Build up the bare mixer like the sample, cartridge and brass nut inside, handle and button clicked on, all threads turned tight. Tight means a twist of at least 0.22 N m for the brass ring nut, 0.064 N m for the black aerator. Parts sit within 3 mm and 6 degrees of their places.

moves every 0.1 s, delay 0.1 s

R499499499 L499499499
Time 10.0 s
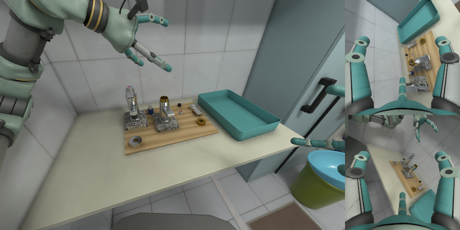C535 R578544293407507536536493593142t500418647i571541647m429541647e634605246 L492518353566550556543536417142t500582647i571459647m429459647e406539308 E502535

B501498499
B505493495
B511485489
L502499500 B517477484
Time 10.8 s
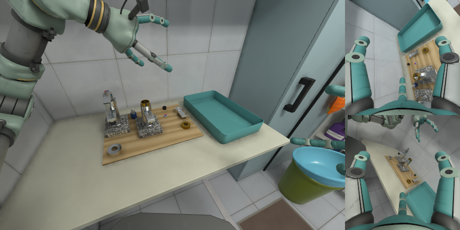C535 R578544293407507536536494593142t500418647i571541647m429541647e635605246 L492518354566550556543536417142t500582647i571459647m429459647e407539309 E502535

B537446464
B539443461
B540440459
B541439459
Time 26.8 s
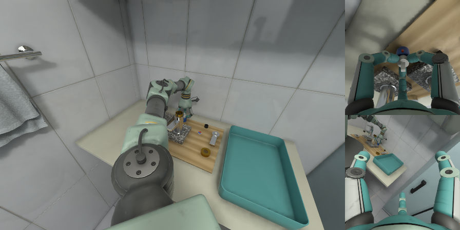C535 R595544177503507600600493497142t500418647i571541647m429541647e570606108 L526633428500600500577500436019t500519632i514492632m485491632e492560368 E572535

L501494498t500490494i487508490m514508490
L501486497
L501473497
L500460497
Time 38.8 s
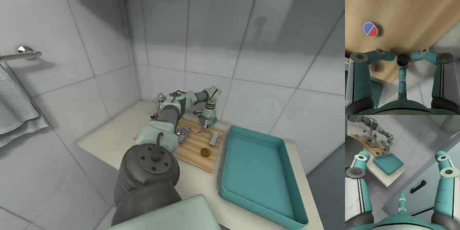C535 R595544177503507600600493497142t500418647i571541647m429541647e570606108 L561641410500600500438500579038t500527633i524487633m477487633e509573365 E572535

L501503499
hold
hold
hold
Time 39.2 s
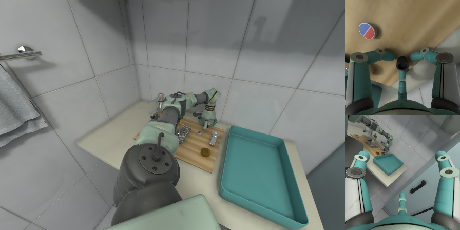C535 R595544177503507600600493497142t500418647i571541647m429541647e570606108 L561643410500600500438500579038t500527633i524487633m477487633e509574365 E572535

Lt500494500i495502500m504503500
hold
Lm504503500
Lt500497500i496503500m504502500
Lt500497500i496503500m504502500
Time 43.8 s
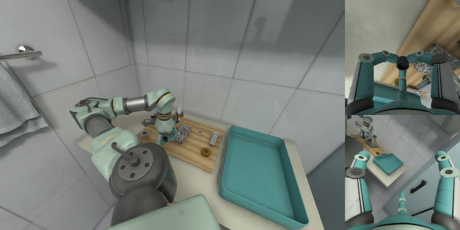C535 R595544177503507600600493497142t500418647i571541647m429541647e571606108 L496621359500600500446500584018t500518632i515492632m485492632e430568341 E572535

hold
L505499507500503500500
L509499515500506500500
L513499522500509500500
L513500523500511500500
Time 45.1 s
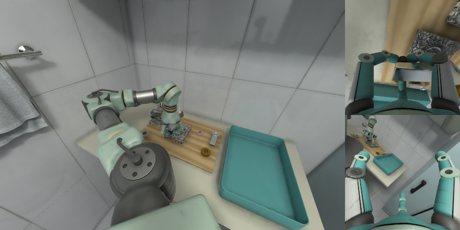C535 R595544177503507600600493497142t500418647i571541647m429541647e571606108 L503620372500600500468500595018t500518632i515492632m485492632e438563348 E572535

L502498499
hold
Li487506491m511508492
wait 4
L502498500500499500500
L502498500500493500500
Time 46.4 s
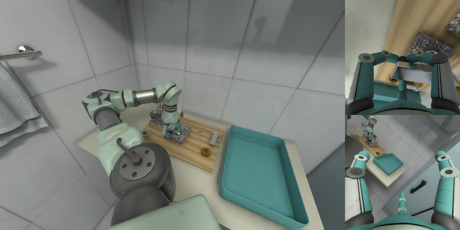C535 R595544177503507600600493497142t500418647i571541647m429541647e571606108 L503619372500600500452500588018t500518632i515492632m485492632e438564348 E572535

L502498500500479500500
L502498500500485500500
hold
hold
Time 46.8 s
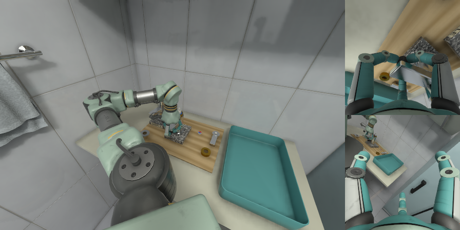C535 R595544177503507600600493497142t500418647i571541647m429541647e571606108 L503619372500600500433500574018t500518632i515492632m485492632e438565349 E572535

hold
L501499500
L501500500
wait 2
Lt500494497i490504494m509506494
L502500500500503500500t500498499i496502498m503502498
L502501500500516500500t500501500i501500500m499500500
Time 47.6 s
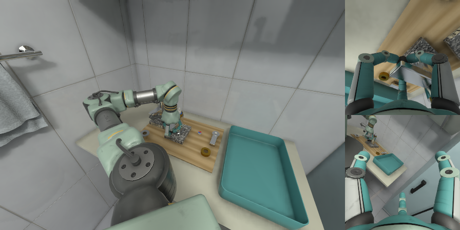C535 R595544177503507600600493497142t500418647i571541647m429541647e571606108 L502619372500600500433500574018t500518632i515492632m485492632e438565349 E572535

L502502500500531500500t500502500i502499500m498499500e497496498
L501503500500542500500t500503500i502499500m498499500
L501503500500543500500
L501502499500530500500t500501500
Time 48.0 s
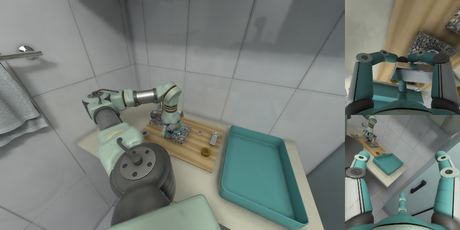C535 R595544177503507600600493497142t500418647i571541647m429541647e571606108 L503620372500600500465500594024t500521632i518490632m483491632e438563349 E572535

hold
hold
hold
L502499499500500500500
Li500499500
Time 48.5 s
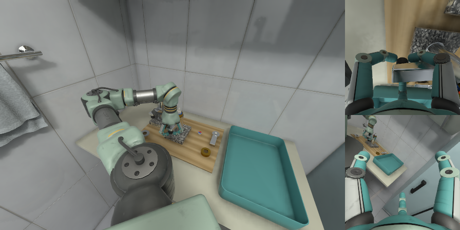C535 R595544177503507600600493497142t500418647i571541647m429541647e571606108 L503620372500600500483500599025t500521632i518490632m483490632e438561348 E572535

L502499499500499500500t500498500i497501499m503501499
L501499499500493500500t500495498i494503497m506503497
L501499499500476500500t500493497i491505495m509505495e499508498
L501499500500456500500t500496498i493504496m506503496
L501499500500443500500t500498499i496502497m504502497e500516498
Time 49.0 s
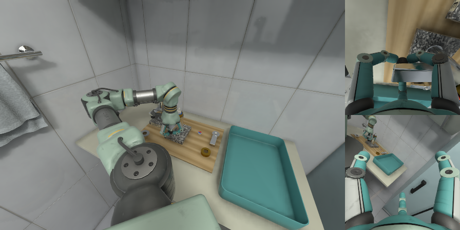C535 R595544177503507600600493497142t500418647i571541647m429541647e571606108 L502620372500600500467500594020t500518631i516491632m485491631e438562348 E572535

L501499500500442501500i496502498m503502498
L502500499500460501500
L502500499500480500500
hold
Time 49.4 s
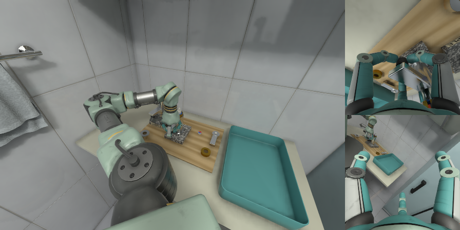C535 R595544177503507600600493497142t500418647i571541647m429541647e571606108 L503620372500600500419500558021t500519631i516491632m485491631e438566348 E572535

L501499499t500499499i496501498
hold
Lt500499500i497501499m502501499
L501499499500502500500t500499500i499500500m501500500
L501499499500507500500t500501500i501500500m499500500
L501500499500524500500t500502500i502499500m499499500e497496498
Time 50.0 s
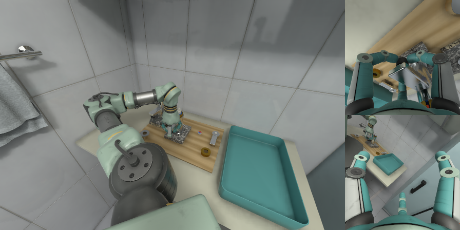C535 R595544177503507600600493497142t500418647i571541647m429541647e571606108 L502620372500600500418500557021t500519632i516491632m484491632e438567348 E572535

L501500499500543500500
L502500500500557500500e498491499
L502499499500558500500
L502499499500541500500
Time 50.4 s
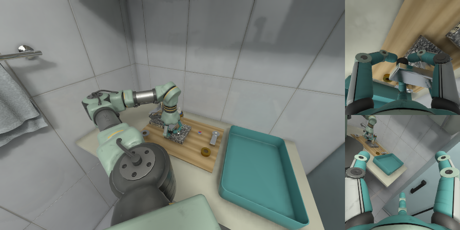C535 R595544177503507600600493497142t500418647i571541647m429541647e571606108 L502620372500600499458501591025t500521632i518490632m483490632e438563348 E572535

hold
Lm499500500
hold
hold
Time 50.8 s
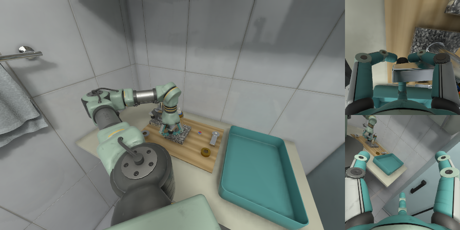C535 R595544177503507600600493497142t500418647i571541647m429541647e570606108 L503621372500600499484501599025t500521632i518490632m482490632e438562348 E572535

L501499500501498500500t500499501i499500500m501501500
L501499500501493500500t500497499i496502498m504502498
L501499499500476500500t500498501i498501501m501501501
L502500499500457501500t500499499i498501499m502501499e500512499
L502500499500443501500t500497498i495502497m505503497
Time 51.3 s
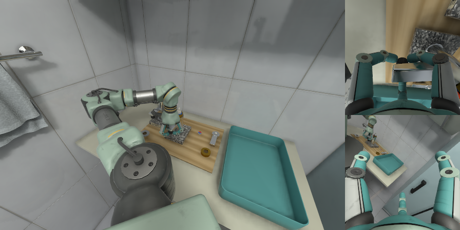C535 R595544177503507600600493497142t500418647i571541647m429541647e571606108 L502621372500600500467500594023t500519632i517491632m483490632e438563348 E572535

L502500500500442500500t500496497i493503495m507504495
L501500499500460500500t500496498i493503496
L501499500500480500500
Li494503497m505504497
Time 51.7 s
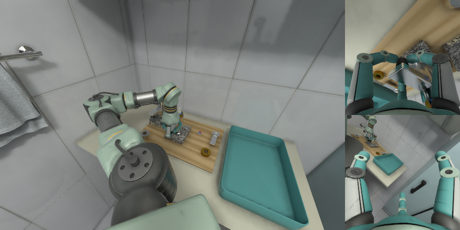C535 R595544177503507600600493497142t500418647i571541647m429541647e571606108 L502621372500600500420500560020t500518631i516491631m485490631e438567348 E572535

Lt500499500i497501499m502503499
L502499499m502502499
Li498501499m501502499
L502500499500502500500t500499499i499500499m501501499
L501500499500507500500t500500499i501500500m500499500
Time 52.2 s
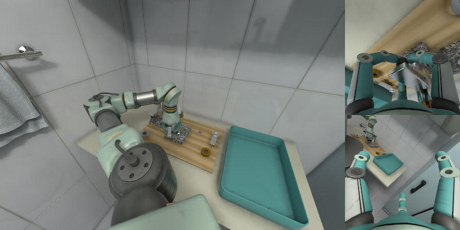C535 R595544177503507600600493497142t500418647i571541647m429541647e571606108 L503621372500600500417500556021t500519632i516491632m484490632e438567348 E572535

L501499499500524500500t500501500i501499500m499499500e497497498
L501499499500543500500t500501500
L502500499500557500500e498491499
L502499499500558500500
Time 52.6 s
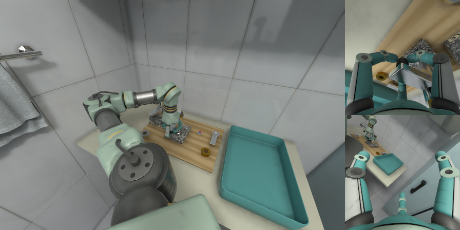C535 R595544177503507600600493497142t500418647i571541647m429541647e571606108 L502620372500600500434500576024t500520631i517490632m483489632e438565348 E572535

L502499499500541500500m500500499
hold
hold
hold
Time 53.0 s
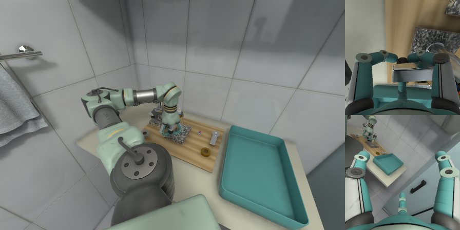C535 R595544177503507600600493497142t500418647i571541647m429541647e571606108 L503620372500600500483500599024t500520631i517490632m483489631e438562349 E572535

L501500500500498500500t500499501i499500501m501501502
L501500500500493500500t500498500i497501499m502501500
L501499499500476500500t500496499i494503497m505503498
L501499499500457500500t500497499i496502498m503503498e498513497
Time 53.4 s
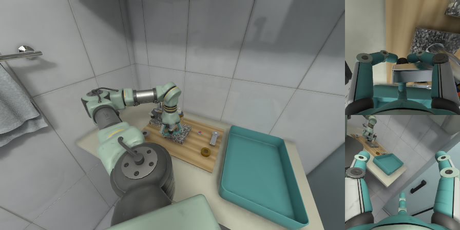C535 R595544177503507600600493497142t500418647i571541647m429541647e571606108 L502620372500600499479501598022t500519632i516490632m483489632e438562348 E572535

L501499499500443501500i496502498m504503498
L502500499500442501500t500498498m504503497
L502500499500459501500
Lt500498499
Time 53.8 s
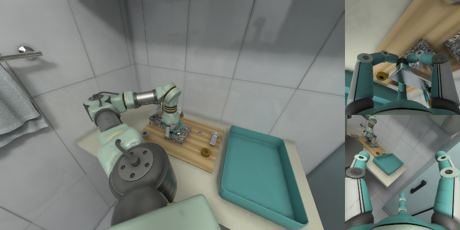C535 R595544177503507600600493497142t500418647i571541647m429541647e570606108 L502621372500600500423500564021t500518631i516491632m484490631e438566348 E572535

L501499499500495500500t500499500i497501499m502502499
Li498501499m501501500
hold
Lt500499499i499500499m501501499
L502500500500502500500t500499500i499500500
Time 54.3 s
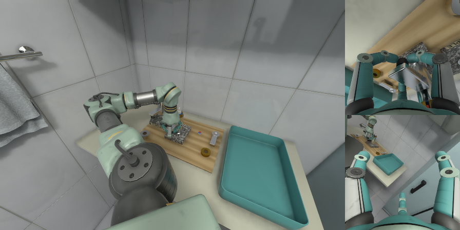C535 R595544177503507600600493497142t500418647i571541647m429541647e570606108 L502621372500600500417500556021t500519632i516491632m484490632e438567348 E572535

L502500500500507500500t500501500i501500500m499500500
L501499499500524500500t500502500i501499500m499499500e497498498
L501499499500543500500i501499500
L501500499500557500500m499499500
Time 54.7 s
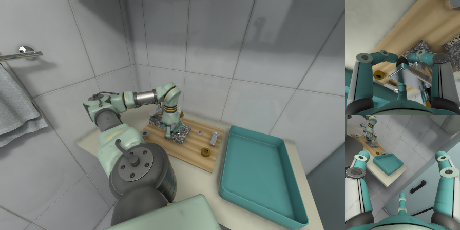C535 R595544177503507600600493497142t500418647i571541647m429541647e571606108 L502620372500600499428500570024t500520632i517490632m482489632e438566348 E572535

L502499499501558500500e496487498
L502499499501541500500i501500500
Lt500501500
L501500500500505500500
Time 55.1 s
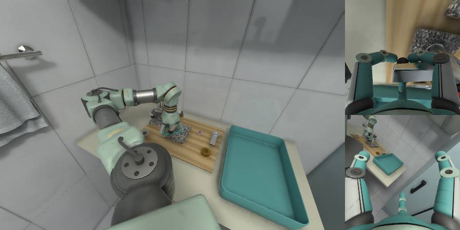C535 R595544177503507600600493497142t500418647i571541647m429541647e571606108 L502620372500600500483500599026t500521632i518490632m482489632e438561348 E572535

hold
hold
L502499499500498500500t500498501i498501501m502502501
L502499499500493500500t500498500i498501499m502502499
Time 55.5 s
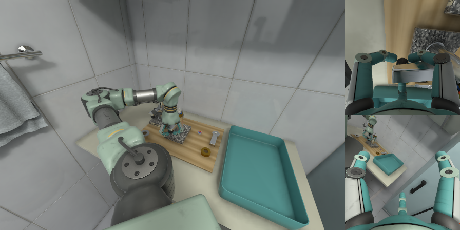C535 R595544177503507600600493497142t500418647i571541647m429541647e571606108 L502620372500600500483500599026t500521632i518490632m482489632e438561348 E572535

L502499499500476500500t500498500i499501500m501502500
L501499499500457500500t500498499i497501498m502502498e497512497
L501499499500443500500t500496498i494503497m505503497
L501500499500442500500t500496498i493503496m506504496e499518497
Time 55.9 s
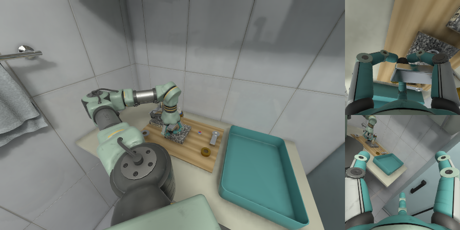C535 R595544177503507600600493497142t500418647i571541647m429541647e571605108 L502620372500600500451500587022t500519632i517491632m483490632e438563348 E572535

L502500499500459501500t500496498m507504496
Li494503496
Lt500498499i495502498m504503498
Lt500499500i497501499m502502499
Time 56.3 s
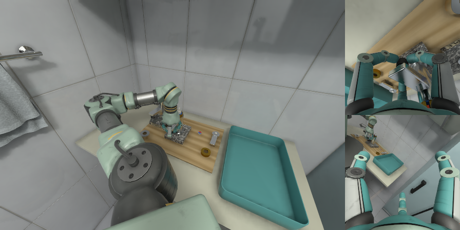C535 R595544177503507600600493497142t500418647i571541647m429541647e571606108 L503621372500600500418500557020t500518631i516492631m484491631e438567348 E572535

L501499499500500500500i498500499
Lt500499499i498500499m501501499
L501500499500501500500t500500499i499500500m501500500
L501500499500507500500t500501500i501500500m500500499
L501500499500525500500t500502500i502499500m499499500
L501500499500544500500
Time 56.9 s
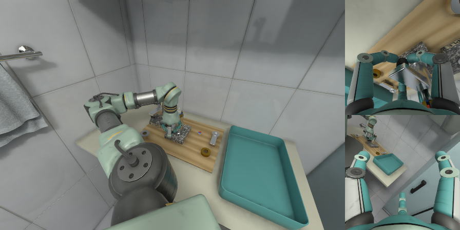C535 R595544177503507600600493497142t500418647i571541647m429541647e571606108 L502621372500600500419500558022t500519632i516491632m483490632e438567348 E572535

L501500499500557500500e496489498
L502499499500557500500
L502499499500540500500
L502499499500520500500
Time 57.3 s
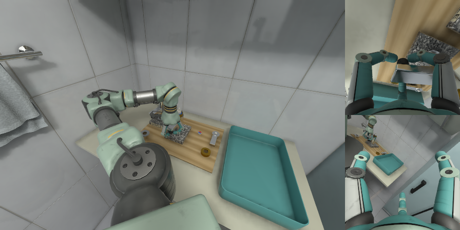C535 R595544177503507600600493497142t500418647i571541647m429541647e571606108 L502621372500600500467500594025t500521632i518490632m482489632e438563348 E572535

hold
hold
hold
L501499500500498500500t500499500i499500500
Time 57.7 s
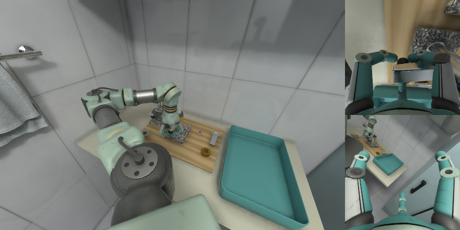C535 R595544177503507600600493497142t500418647i571541647m429541647e571606108 L503620372500600500484500599025t500521632i518490632m482489632e438561348 E572535

L501499500500493500500t500497499i496502498m503502498
L501499499500475500500t500494498i493503496m507504496
L502500499500456500500i493503496e499512498
L502500499500443500500t500497499i496502498m504503498
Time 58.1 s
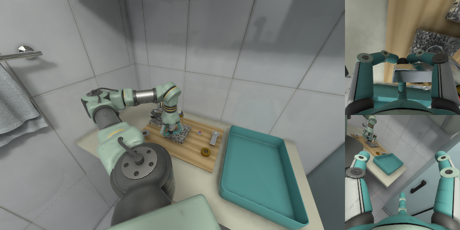C535 R595544177503507600600493497142t500418647i571541647m429541647e571606108 L502620372500600500467500594021t500518631i515491631m484490631e438562348 E572535

L502499499500443501500m504503498e499517498
L501499499500460501500t500496498i495503497m505504497
L501500499500480500500
L501500499
